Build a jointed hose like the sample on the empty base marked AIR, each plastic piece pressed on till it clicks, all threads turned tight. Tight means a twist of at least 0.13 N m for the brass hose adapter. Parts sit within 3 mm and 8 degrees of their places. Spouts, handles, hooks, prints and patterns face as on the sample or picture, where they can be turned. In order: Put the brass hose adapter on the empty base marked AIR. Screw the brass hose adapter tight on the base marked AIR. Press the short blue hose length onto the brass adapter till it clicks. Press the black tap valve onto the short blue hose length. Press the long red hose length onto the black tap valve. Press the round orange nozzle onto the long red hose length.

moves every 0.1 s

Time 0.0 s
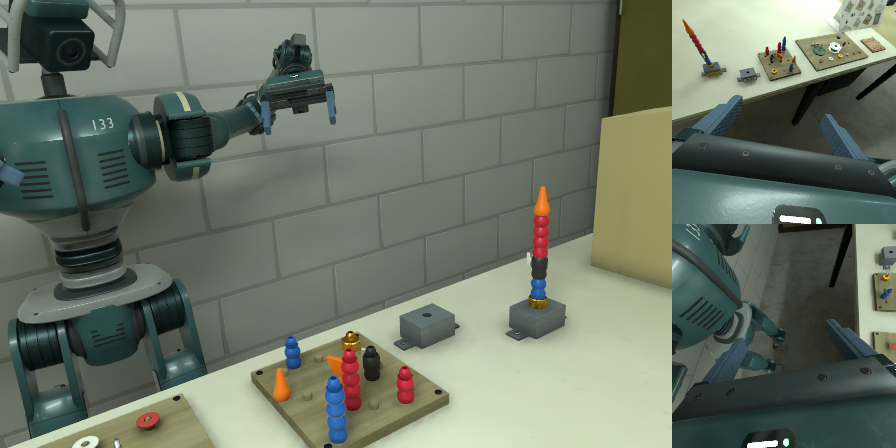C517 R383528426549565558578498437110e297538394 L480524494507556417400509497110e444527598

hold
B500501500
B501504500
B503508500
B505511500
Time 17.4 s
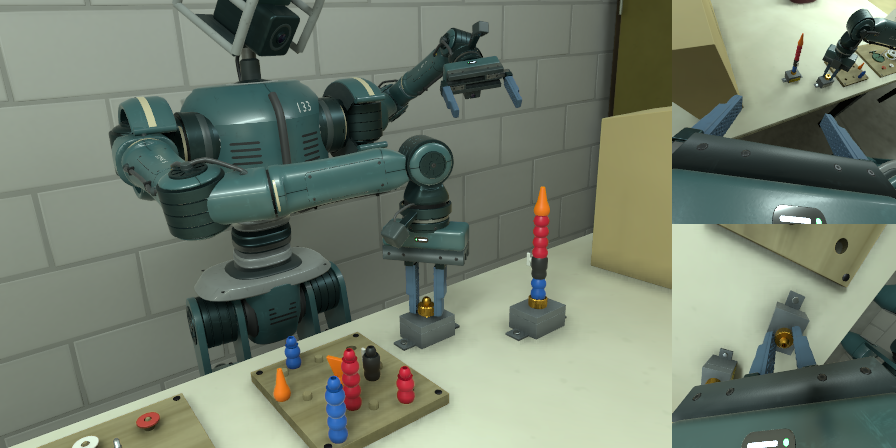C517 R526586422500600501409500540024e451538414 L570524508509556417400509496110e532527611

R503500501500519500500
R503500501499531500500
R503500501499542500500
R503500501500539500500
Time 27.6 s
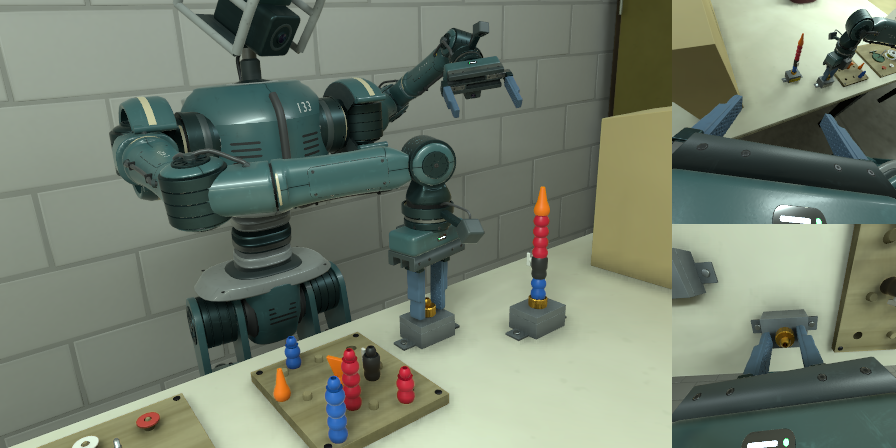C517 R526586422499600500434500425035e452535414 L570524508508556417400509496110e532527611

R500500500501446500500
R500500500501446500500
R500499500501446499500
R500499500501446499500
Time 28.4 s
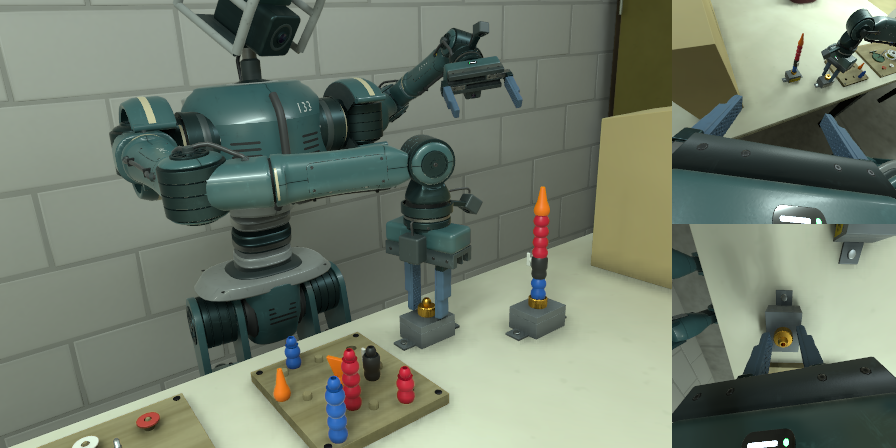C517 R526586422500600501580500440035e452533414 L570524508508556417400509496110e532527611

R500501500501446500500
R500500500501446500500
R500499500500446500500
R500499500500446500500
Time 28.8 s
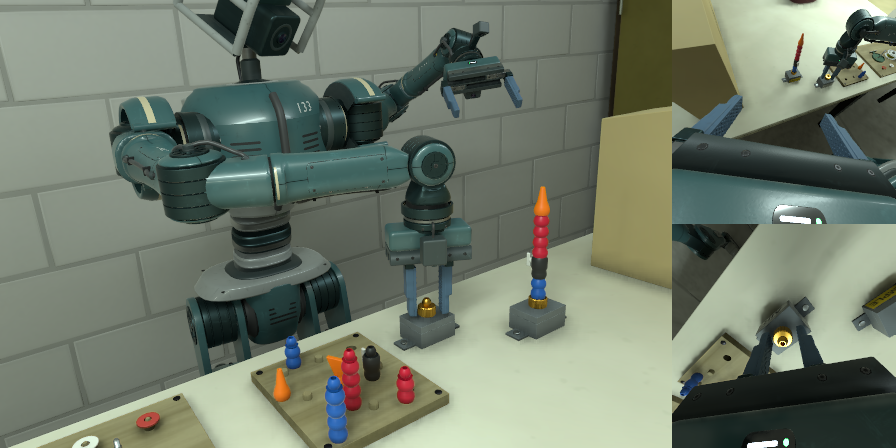C517 R526586422500600501598500518035e452533414 L570524508508556417400509496110e532527611

R500500500501446500500
R500500500501446500500
R500500500500445500500
R500500500500447500500
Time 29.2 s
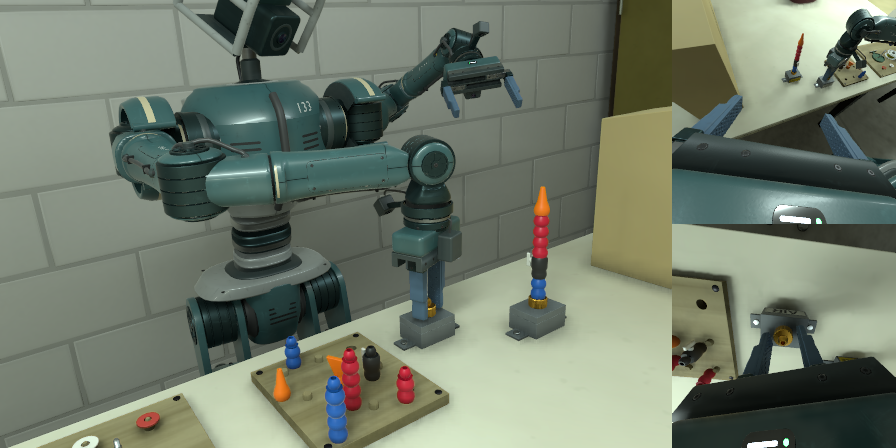C517 R526586422500600500553500585035e452532414 L570524508508556417400509496110e532527611

R500500500501458500500
R500500500501470500500
R500500500500483500500
hold
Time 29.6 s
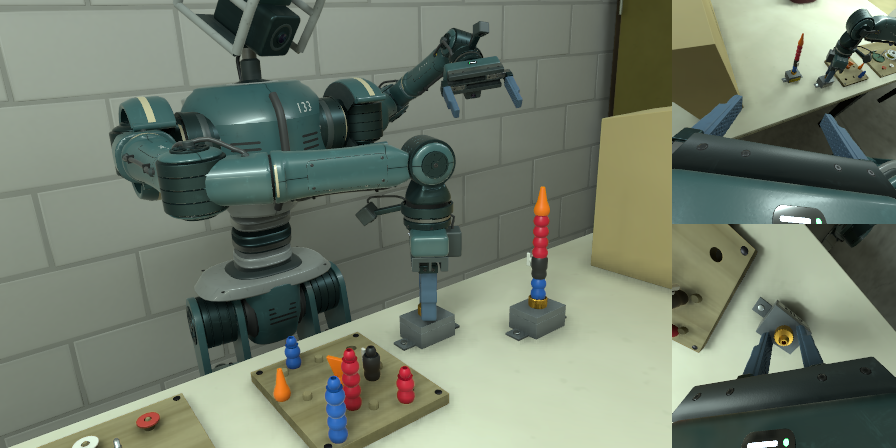C517 R526586422500600501508499600035e452532413 L570524508508556417400509496110e532527611

hold
R500500500500501500486
hold
hold
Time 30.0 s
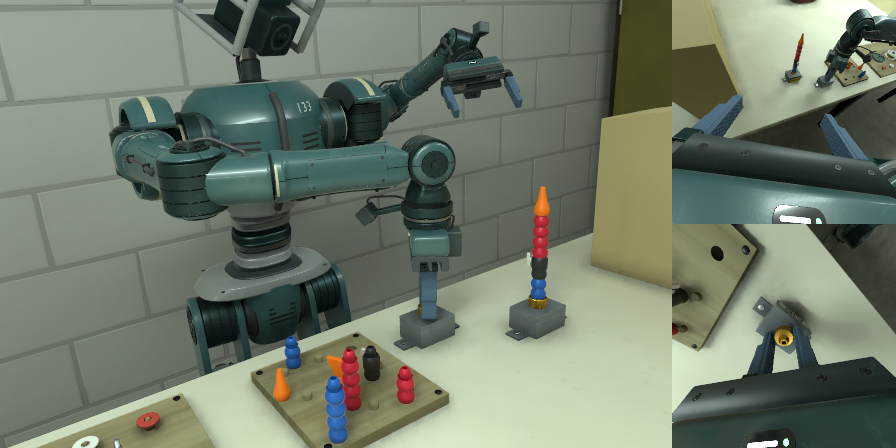C517 R526586422500600500507500600025e452532414 L570524508508556417400509496110e532527611

hold
hold
R500500500500500500495
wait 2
R500500500500511500500
R500500500500525500500
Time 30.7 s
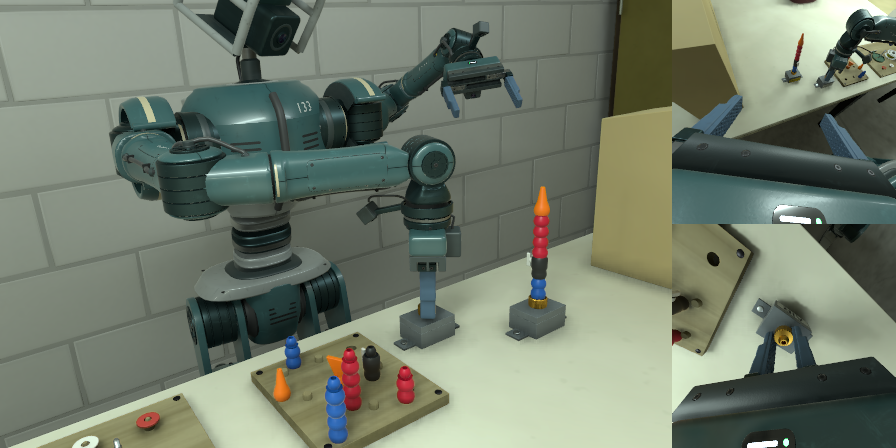C517 R526586422500600501520500598024e452532414 L570524508508556417400509496110e532527611

R500500500500538500500
R500500500499548500500
R500500500499553500500
R501500500499552500500e502504501
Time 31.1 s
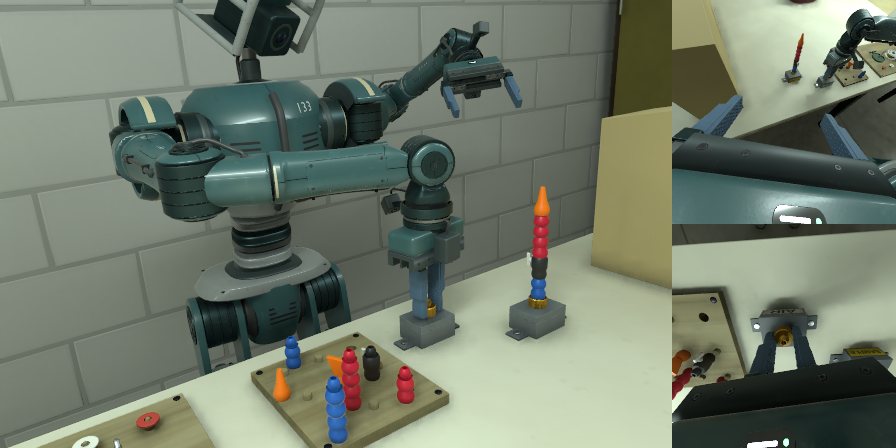C517 R526586422500600501580500560024e451532413 L570524508508556417400509496110e532527611

R501500501499539500500
R501500501499525500500
R501500501500519500500
R501500501500518500500
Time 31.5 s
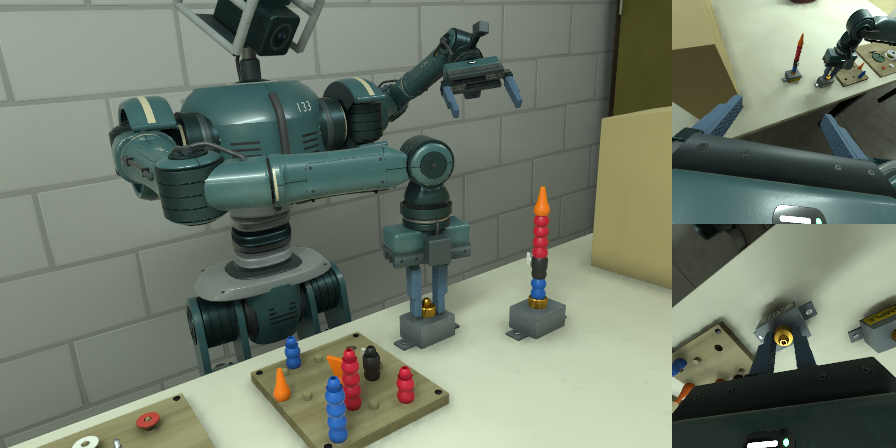C517 R526586422500600501597500524024e451533413 L570524508508556417400509496110e532527611

R501500501500517500500
R501500501500520500500
R501500501499533501500
R502500501499546501500
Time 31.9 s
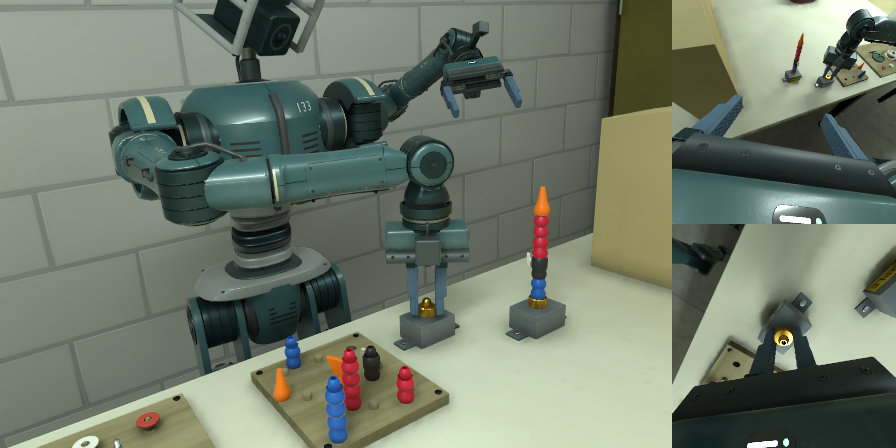C517 R526586422500600500598500481024e451533413 L570524508509556417400509496110e532527611

R502500501499552500500
R502500501499554500500
R502500501500554500500
R502500501499554500500
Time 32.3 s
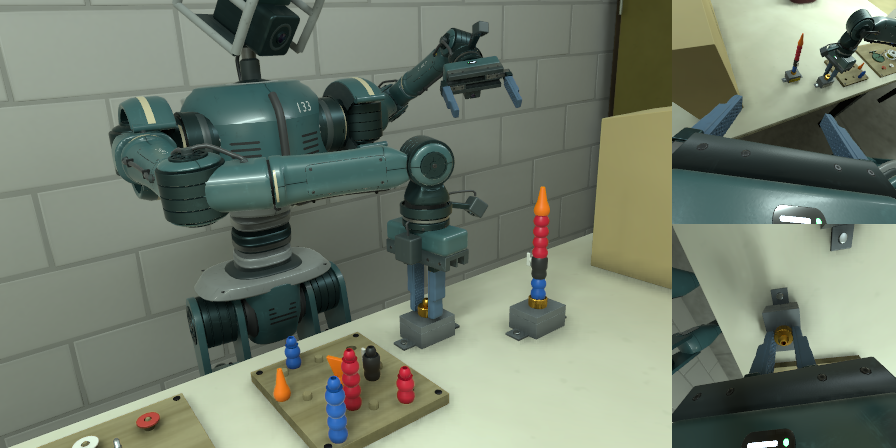C517 R526586422499600501553501415024e451534414 L570524508509556417400509496110e532527611

R503500501499555500500
R503500500499554499500
R503501500499554499500
R503501500499554500500
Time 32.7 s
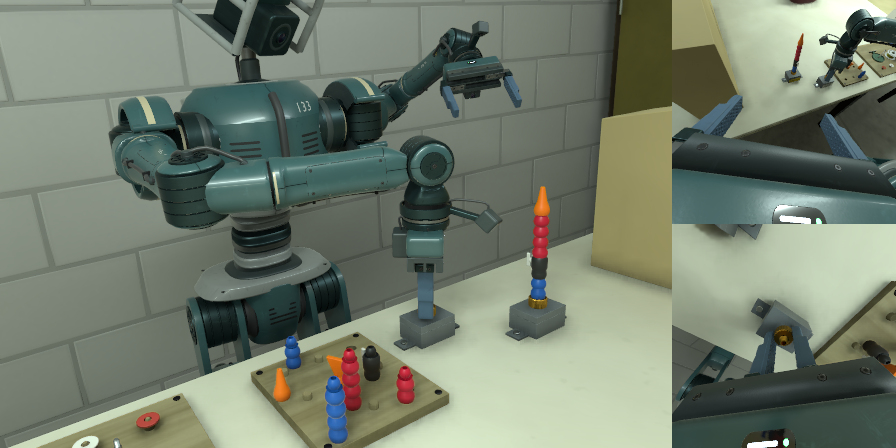C517 R526586423499600502473501404024e451535414 L570524508509556417400509496110e532527611

R503501500498554500500
R503501499498554500500e500505501
R503500499498554500500
R503500499498554500500
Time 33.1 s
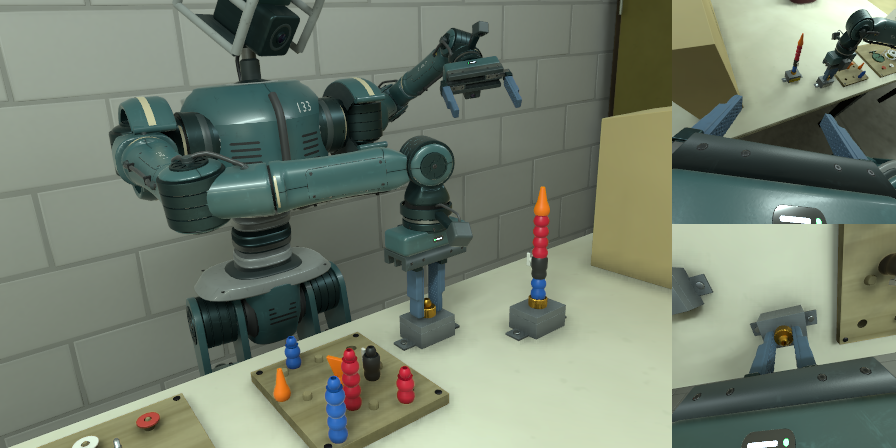C517 R526586423499600502411500454024e452536414 L570524508509556417400509496110e532527611

R502500499498555500500
R502500499498555500500
R502500499498554500500
R502500499499554500500
